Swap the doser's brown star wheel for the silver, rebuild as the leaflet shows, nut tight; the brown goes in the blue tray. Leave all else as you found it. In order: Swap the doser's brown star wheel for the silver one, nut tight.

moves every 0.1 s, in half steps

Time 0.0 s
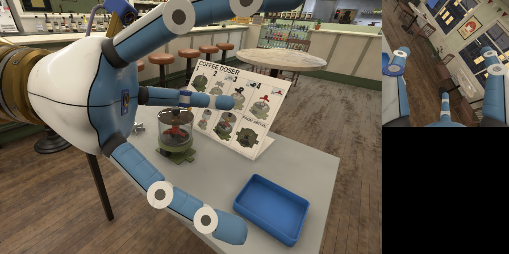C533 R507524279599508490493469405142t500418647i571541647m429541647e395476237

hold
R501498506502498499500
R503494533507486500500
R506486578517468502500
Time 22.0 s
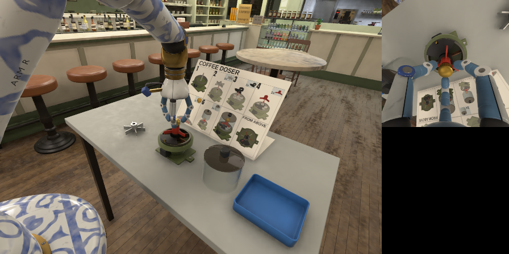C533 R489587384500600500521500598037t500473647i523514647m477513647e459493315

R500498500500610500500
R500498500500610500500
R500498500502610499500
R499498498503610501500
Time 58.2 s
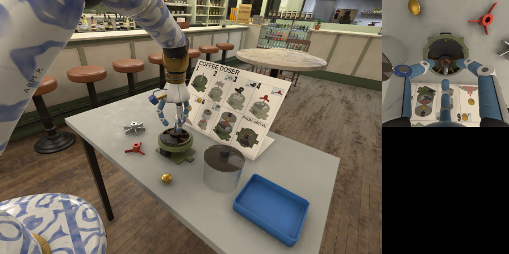C533 R489592384499600500468500595051t500467647i529517647m471517647e464496314

R499550498e517518509
R500530500
R500510500
hold
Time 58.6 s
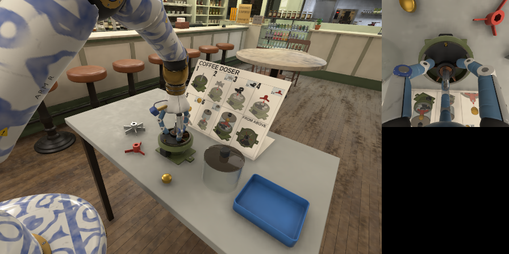C533 R489599384500600500468500595051t500467647i529517647m471517647e467498315

Rt500504500i496498500m503498500
Rt500506500i494497500m505497500
Rt500506500
Rt500506500i494496500m505497500
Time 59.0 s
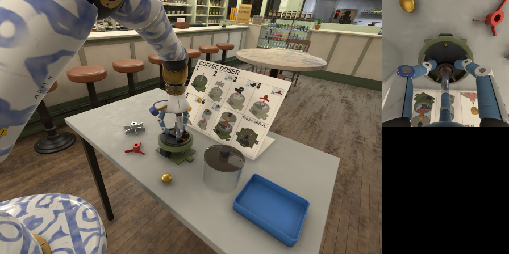C533 R489599384500600500468500595041t500472647i525514647m475515647e467498315

Rt500506500i494496500m505497500
Rt500504500i497498499m505497500
Rt500504498i495497497m503498498
Rt500508496i490493495m508495496
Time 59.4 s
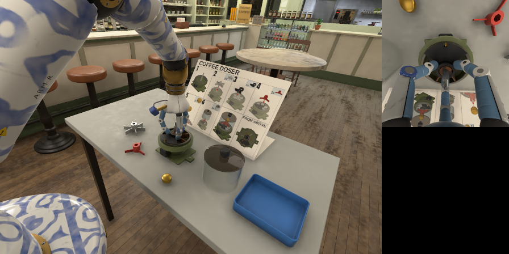C533 R489598384500600500468500595036t500475648i523514648m477513647e467498315

Rt500512495i485490493m513492494
Rt500512495i484490493m514492494
hold
hold
R500476500i485490493
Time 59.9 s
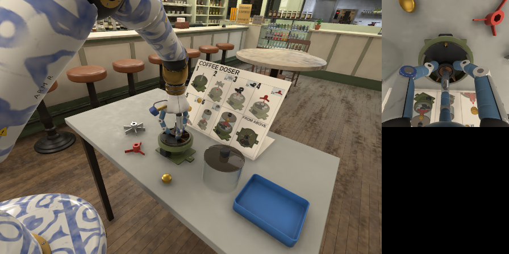C533 R489599384500600500468500595034t500476647i522513647m478513646e467498315

R500454500
R499440498
R500438500500502500500
R498438504500506500500
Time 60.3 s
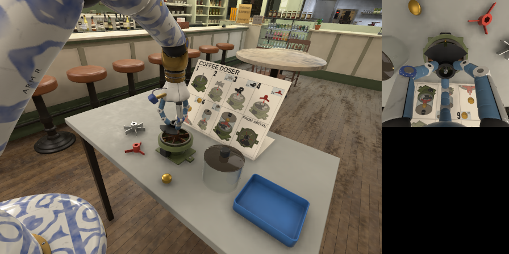C533 R489587384500600500468500595034t500476646i522513647m478513646e464495312

R494444510498510501500
R487460533500518500500
R480482556500528500500
R472498570500534500500
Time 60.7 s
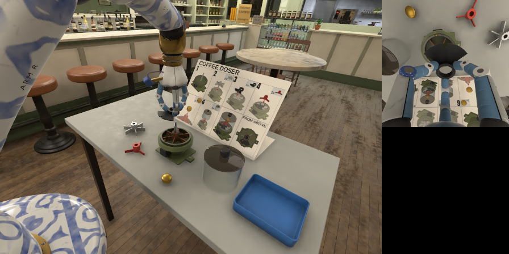C533 R486579390500600500481500598034t500476646i522513647m478513646e461495316

R467508575500536500500
R467520575502534499500
R470532571502534499500m514494494
R473544565502536499500
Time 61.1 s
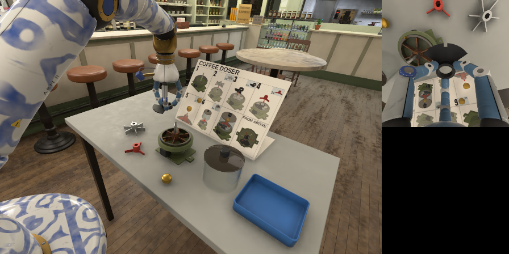C533 R479583406500600499507501600034t500476646i522513647m478513646e459504329

R478554557502536499500
R481564546503536501500
R485572537503536501500
R490576527502536499500
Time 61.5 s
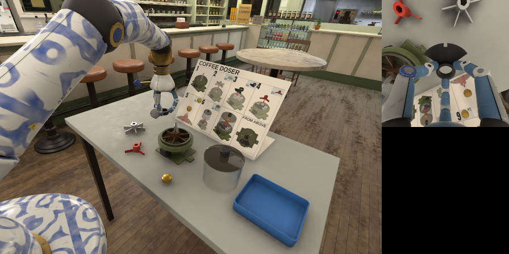C533 R475596416499600499534501594034t500476646i522513647m478513646e457515340

R492578518502534499500
R496572509502532499500
R498564504502526499500
R499552503502516499500
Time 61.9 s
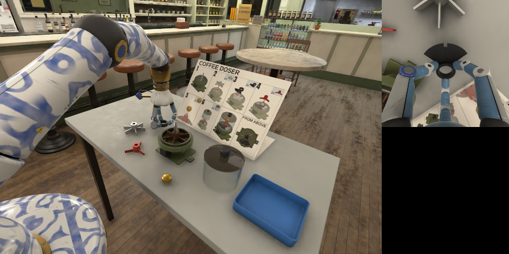C533 R474612419500600499555501583034t500476646i522513647m478513646e456522345

R500540500t500509497i489492495m511495496
R500522500t500503499i496497499m504498499
Rt500499500i501500500m499500500
Rt500499500i501501500m499501500
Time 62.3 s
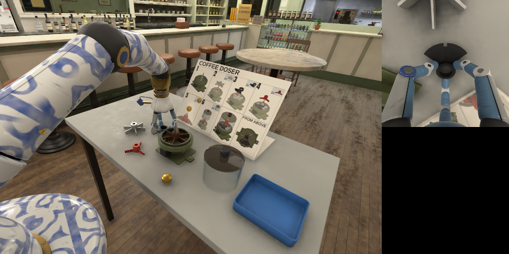C533 R474617419500600500557500582036t500475647i523514647m477514647e456525346

Rt500498500i501501500m498501500
Rt500498500i501501500
Rt500494500i505503500m495503500
Rt500494500i505502499
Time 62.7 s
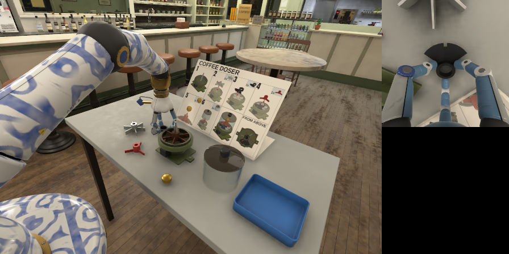C533 R474617419500600500557500582042t500471647i525515647m475515647e456524346

Rm497501500
Rm499500500
R499500498500502500500
hold
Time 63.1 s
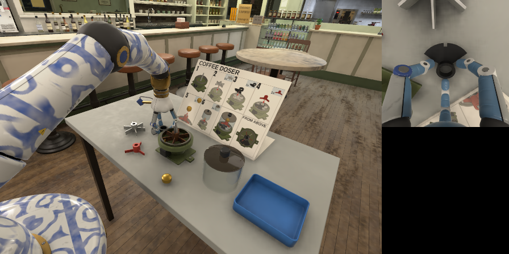C533 R474617419500600500558500582049t500467647i529516647m472516647e456524346

hold
hold
hold
R502476499503502501500
R502452499504508502500t500501500i499500500
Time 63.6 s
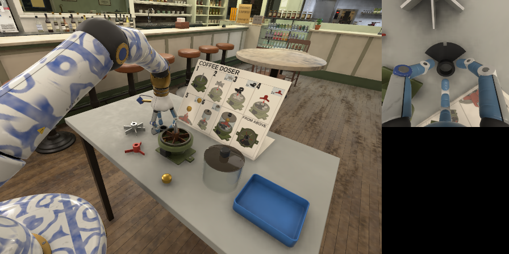C533 R474614419500600501559499581049t500467647i529517647m472516647e456523345

R502436496506520503500
R503434494509530504500m501500500
R505432488511536503500i499499500
R504430484511538503500t500501500i499499500m501499500
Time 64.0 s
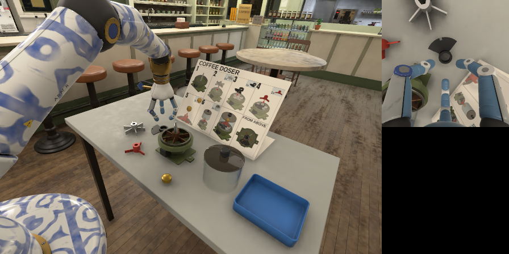C533 R474600418499600508576496565048t500468647i528516646m472516647e455513339

R507432477511538503500m501499500
R511436471510536501500t500501500i499499500m501499500
R515440463512536500500e492444447
R517446458512536500500t500501500i499499500m501499500
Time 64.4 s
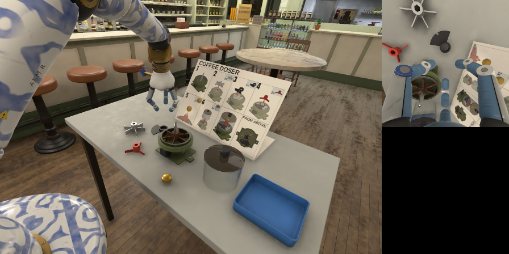C533 R477586411502599517591491541045t500469647i527515646m473515647e453500329

R519454449512536500500
R520462444511538498500t500501500i499500500m501499500
R523470440508538498500t500504499i496498499m505498499
R525478436508536498500t500501500i499500500m501500500
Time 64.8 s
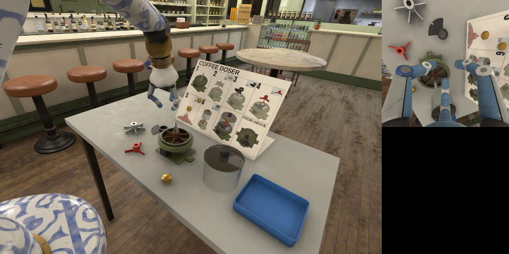C533 R482579400509597523598488514040t500472646i525514646m476514646e448489316

R527486435510536497500
R524494435510536494500
R523508440509536495500
R519522449507534496500
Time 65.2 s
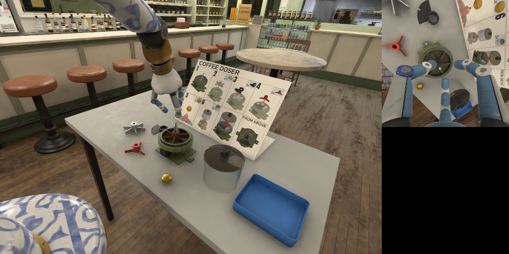C533 R488579386518595527598485486041t500471647i525515646m475514647e443483306

R512542470504522495500
R503556489501510497500
R499566498
R500568500
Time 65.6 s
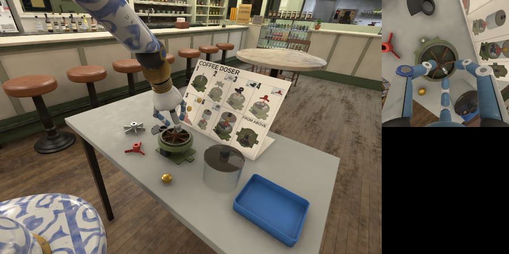C533 R489592384522594526596484479041t500471647i525515646m475514647e443484309

R500562500
R500552500
R500532500
hold
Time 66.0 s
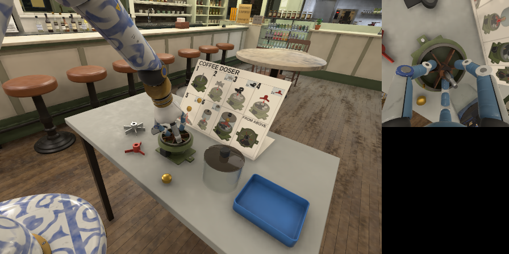C533 R489601384522594526596483479041t500471647i525515646m475514647e446487314

hold
Rt500503500i498499500m502499500
Rt500505500i496498500m504497500
Rt500505500
Rt500505500i496498500m504497500
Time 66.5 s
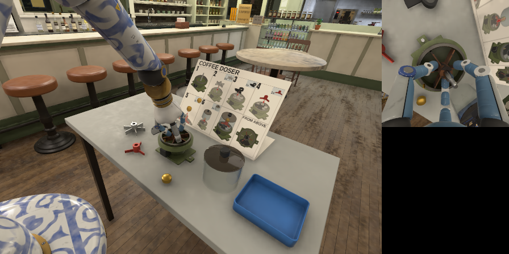C533 R489601384522594526596483479034t500476647i522513646m478512647e446487314

Rt500505500i496498500m504498500
Rt500505500i496498500m505498500
Rt500501500i496497500m505498500
Rt500499500i496497500m501500500
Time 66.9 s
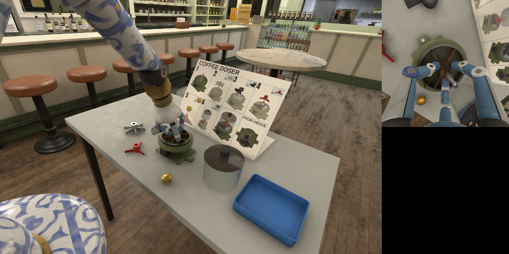C533 R489601384522594526596483479027t500478647i519511647m482511647e445487314

Rt500505498i497498498m504497498
Rt500510496i492496496m509495495
Rt500514494i488493493m514492492
Rt500511496i489494495m512493494
Ri490494495
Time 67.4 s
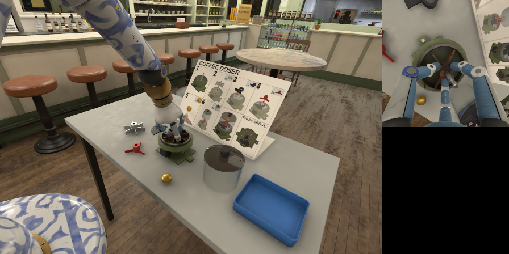C533 R489601384522594526596483479024t500480647i517510646m482510646e446487314

hold
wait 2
R500476500
R500452500
R502436499
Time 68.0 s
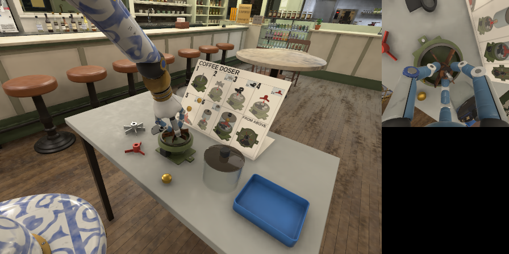C533 R489594384522594526596483479024t500480647i517510646m482510646e444486312

R502434499t500512495i488493494m513491493
R502432499
R503436498500502500500
R512448488500504500500
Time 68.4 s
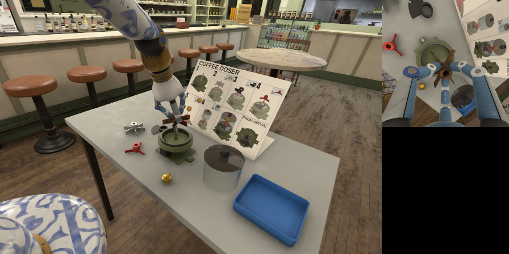C533 R489581383522594526596483478023t500480647i517510646m482510646e441482305

R527462475500506500500t500511495i490494495m512492494
R550476455500510500500t500512495i489493495m514491493
R566486438500514500500
R576496428500516500500
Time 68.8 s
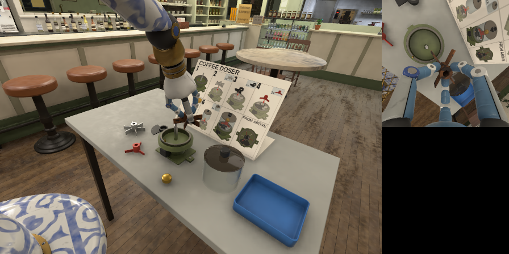C533 R501576373524594524594484470023t500480647i517510646m482510646e441480300

R579500426500516500500m513491493
R581502425499516498500
R579502426499516498500
R581506425499516498500
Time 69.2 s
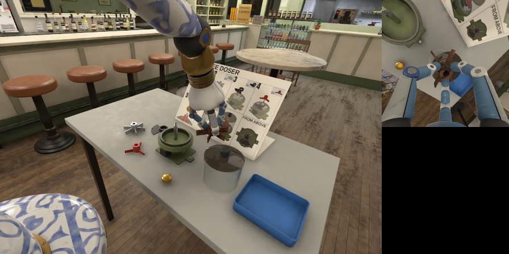C533 R518577357527594521590483459023t500480647i517510646m482510646e445481297

R579510426498516501500
R579514426498516501500
R579516426499516498500
R578522427501516497500
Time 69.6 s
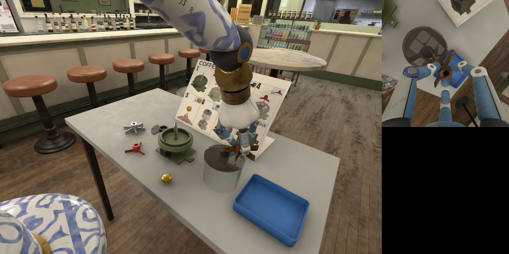C533 R534579344529594518585484450023t500480647i517510646m482510646e453483296

R576530428499516498500
R570538433500514500500
R564546439500514500500
R554556450499514498500
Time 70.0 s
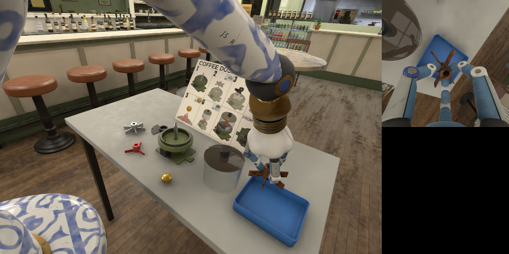C533 R551589328530594514579484440023t500480647i517510646m482510646e464488296

R541564462499512498500e548530499
R525566476499512498500
R514558487501510497500
R503534498
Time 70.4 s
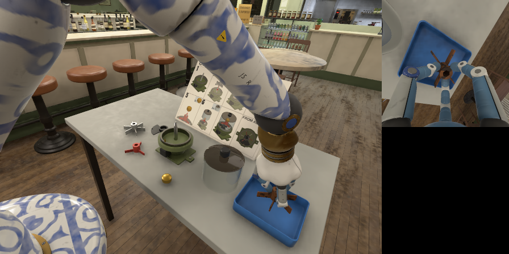C533 R556602323532594512574483434023t500480647i517510646m482510646e473494297

hold
R497500499500500500500i489494495m513490493
hold
hold
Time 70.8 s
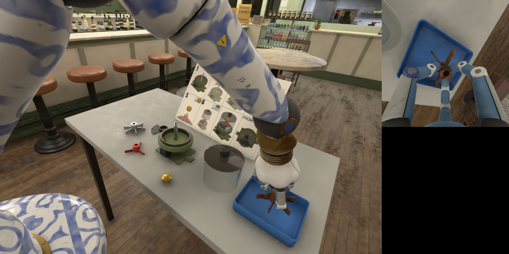C533 R556603323532594512573483434023t500480647i517510646m482510646e473495297

hold
R503512498
R505528497
R506536499
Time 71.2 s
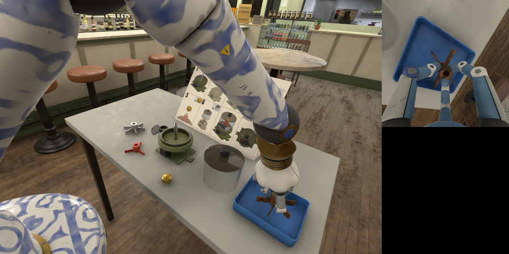C533 R556606323532594512574483434023t500480647i517510646m482510646e475496297

R503538498
R502534499
R500530500t500509496i492495496m510492495
R500518500t500503499i497498499m503497499
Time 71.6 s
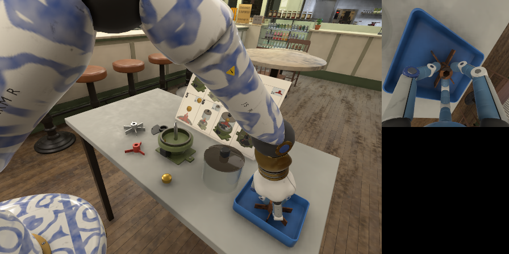C533 R557614323532594512574483434024t500480647i517511646m482510646e479500298

Rt500499500i501500500m499500500
R499500498t500499500m499501500
Rt500498500i501501500m498501500
Rt500498500i501501500m498501500
Rt500493500i505503500m495503500
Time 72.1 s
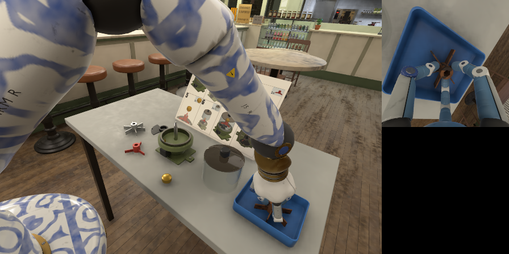C533 R557614323532594512573483434030t500477647i520512646m480512647e479500298

Ri506503500
hold
Ri502501500m498501500
hold
hold
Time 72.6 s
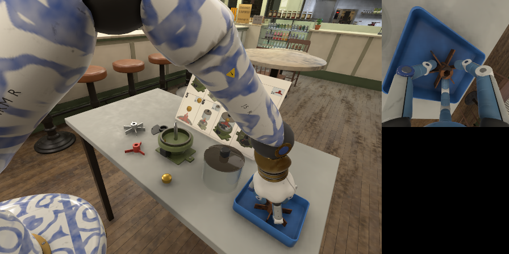C533 R557614323532594512573483434041t500471647i525515646m475514647e479500298

R500474500
R498448501
R495432503499496498500
R492424507499492498500i501500500
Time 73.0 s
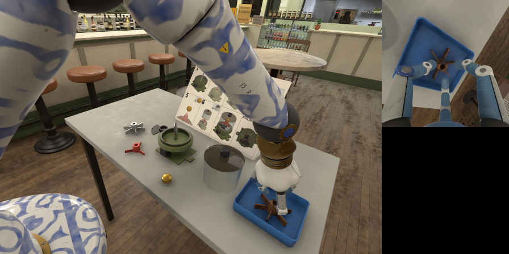C533 R556603323533594512575482436041t500471647i525515646m475514647e475496297

R479422519499488498500
R461424532499484498500
R442436548501480497500
R429450560500480496500t500499500m499501500
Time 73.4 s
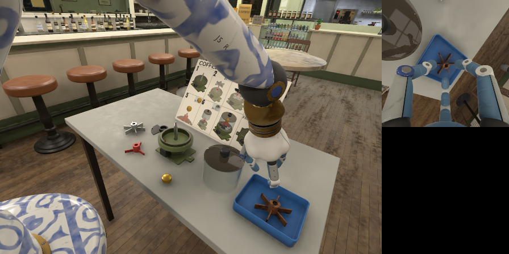C533 R547588331533593517582480446041t500471647i525515647m475514647e463487295

R419466568500478496500
R417478572502478496500
R417488572502478496500
R415494573502478496500t500499500i501500500
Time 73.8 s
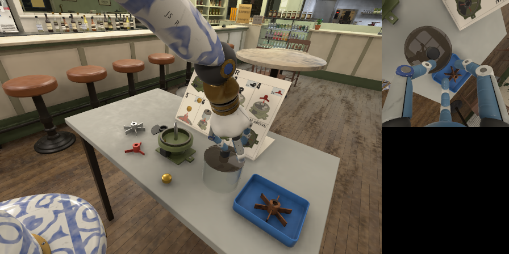C533 R529584346534591523588477459043t500470647i526515647m474515647e451482295

R412498575503478498500
R414500574503478498500
R415500573503478501500
R415500573503478501500i501501500m499500500
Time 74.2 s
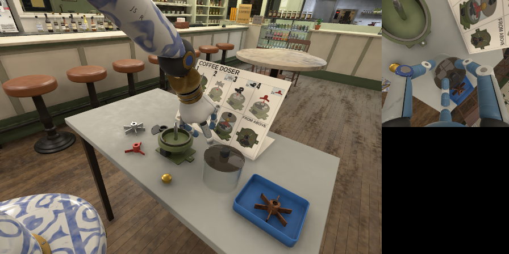C533 R510583362531590530594477474044t500470647i526515647m474515647e444480296

R415500573503478501500
R414500574502478503500
R414500574502478503500
R415500573500478504500
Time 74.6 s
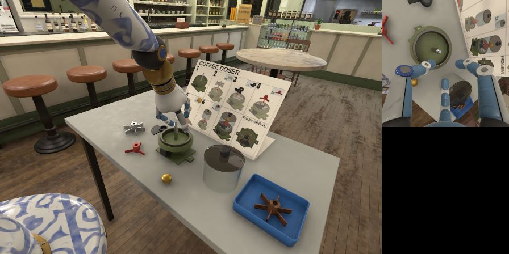C533 R491584377525590535597478489045t500470647i527516647m473515647e440480299

R414500574500478504500
R415500573498478504500
R415498576498476504500
R414500574498478504500
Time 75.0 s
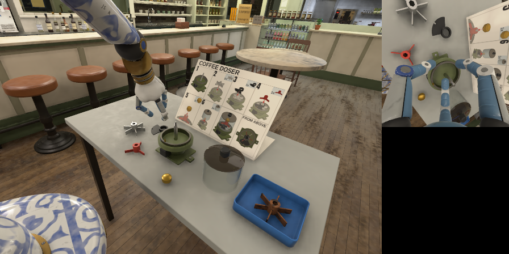C533 R472584393516592537598480505045t500470647i527516647m473515647e438481305

R415502573497478502500
R415508573497478502500e501520546
R417516572495478503500
R420526570496478500500
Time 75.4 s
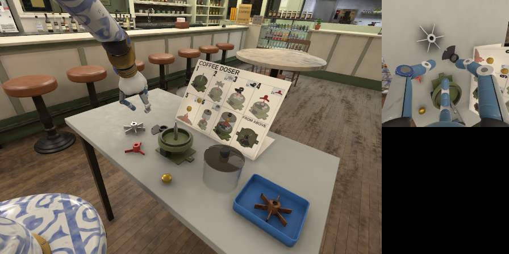C533 R453586408509593535596482522045t500470647i527516647m473515647e437485315

R428542563496480500500
R442556551498482501500
R463562531500484500500
R480558517500486500500
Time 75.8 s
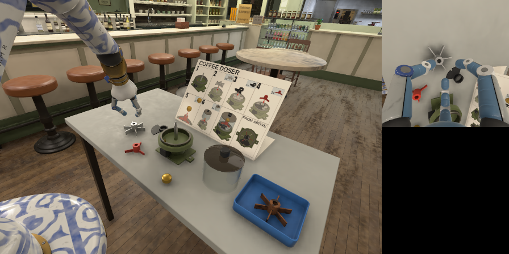C533 R442598417505594533592483534045t500470647i527516647m473515647e436493327

R492536507
R500514500
hold
hold
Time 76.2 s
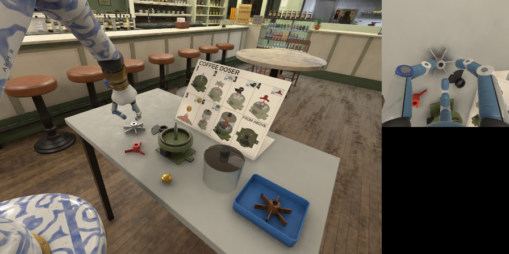C533 R442601418504594534592483536045t500470647i527516647m473515647e437495330

R503516498504498500500i499500500
R504532495507498500500t500501500i499499500m501500500
R504544495
R501550497
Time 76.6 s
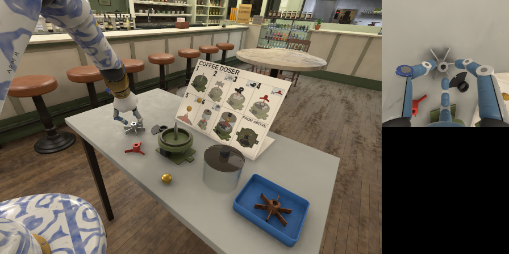C533 R442609417504593537591482536043t500470647i526515647m474515647e437497331

R500546500502500499500
R502536499
R502520499
hold
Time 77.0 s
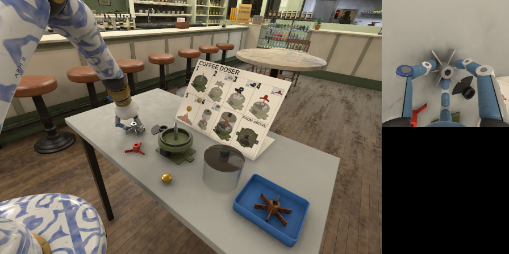C533 R443615417504593537591481536043t500471647i526515647m474515647e437500335

hold
Rt500504500i498499500m503498500
Rt500506500i496498500m505497500
Rt500506500i496498500
Rt500506500i496498500m505497500
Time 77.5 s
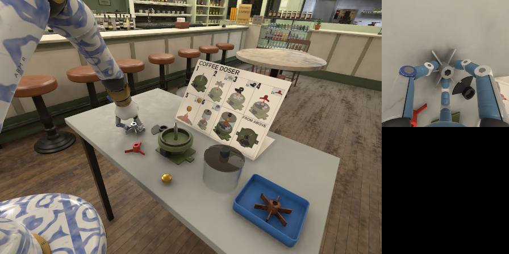C533 R443615417504593537591481536034t500476647i523513647m478513647e437500335

Rt500506500i496498500m505497500
Rt500506500i496498500m505497500
Rt500501500i495497500m505497500
Rt500503498i497498498m504498498
